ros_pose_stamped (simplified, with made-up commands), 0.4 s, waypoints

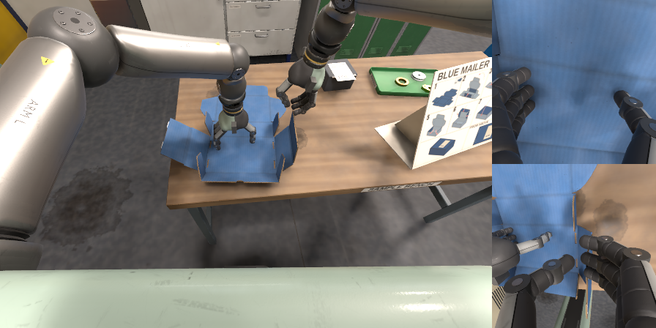R 611 -138 163, 5 22 -97, 0 -98 -22, 6, tips 0 -8 138, 23 15 143, 0 16 144, -23 19 144. L 590 32 19, 0 1 -100, 6 -100 -1, 100, tips 0 60 145, 23 -59 146, 0 -58 146, -23 -58 146. Base. Head -1 58. Camera 119 -2 611, 53 0 -85, -1 -100 0
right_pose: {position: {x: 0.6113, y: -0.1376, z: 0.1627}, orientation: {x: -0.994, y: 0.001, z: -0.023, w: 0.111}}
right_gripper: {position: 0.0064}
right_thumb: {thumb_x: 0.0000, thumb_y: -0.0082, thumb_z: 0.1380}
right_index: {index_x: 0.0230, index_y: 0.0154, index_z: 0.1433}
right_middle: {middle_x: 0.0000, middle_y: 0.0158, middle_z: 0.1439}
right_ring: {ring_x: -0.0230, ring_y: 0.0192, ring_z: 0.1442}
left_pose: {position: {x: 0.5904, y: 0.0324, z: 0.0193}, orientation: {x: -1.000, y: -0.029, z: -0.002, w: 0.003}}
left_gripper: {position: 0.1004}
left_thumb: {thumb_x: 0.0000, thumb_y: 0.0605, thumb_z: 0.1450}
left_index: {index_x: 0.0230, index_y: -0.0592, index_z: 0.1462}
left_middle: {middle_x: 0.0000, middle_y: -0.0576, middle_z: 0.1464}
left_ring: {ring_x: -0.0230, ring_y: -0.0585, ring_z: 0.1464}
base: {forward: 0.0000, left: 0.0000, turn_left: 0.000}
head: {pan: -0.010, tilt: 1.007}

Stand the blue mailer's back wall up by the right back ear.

right_pose: {position: {x: 0.6509, y: -0.1124, z: 0.1316}, orientation: {x: -1.000, y: 0.007, z: 0.012, w: 0.006}}
right_gripper: {position: 0.0254}
right_thumb: {thumb_x: 0.0000, thumb_y: -0.0221, thumb_z: 0.1447}
right_index: {index_x: 0.0230, index_y: 0.0212, index_z: 0.1465}
right_middle: {middle_x: 0.0000, middle_y: 0.0213, middle_z: 0.1470}
right_ring: {ring_x: -0.0230, ring_y: 0.0207, ring_z: 0.1465}
left_pose: {position: {x: 0.5894, y: 0.0338, z: 0.0005}, orientation: {x: -1.000, y: -0.029, z: -0.002, w: 0.002}}
left_gripper: {position: 0.1041}
left_thumb: {thumb_x: 0.0000, thumb_y: 0.0622, thumb_z: 0.1453}
left_index: {index_x: 0.0230, index_y: -0.0585, index_z: 0.1471}
left_middle: {middle_x: 0.0000, middle_y: -0.0596, middle_z: 0.1474}
left_ring: {ring_x: -0.0230, ring_y: -0.0539, ring_z: 0.1477}
base: {forward: 0.0002, left: -0.0001, turn_left: 0.000}
